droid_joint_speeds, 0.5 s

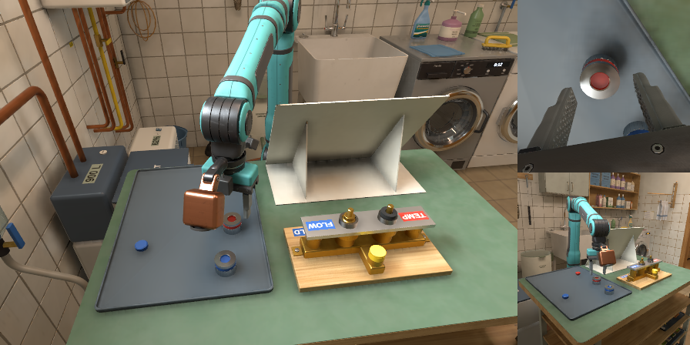R joints 20 3 103 0 74 5, 644 -216 897, 0 0 -100, 43 90 0, 58. Base. Camera 1201 -222 1392, -81 10 -58, 12 99 0

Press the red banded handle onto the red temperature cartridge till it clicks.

[0.00, 0.00, 0.00, 0.00, 0.00, 0.00, 0.47, 0.000, 0.000, 0.000]
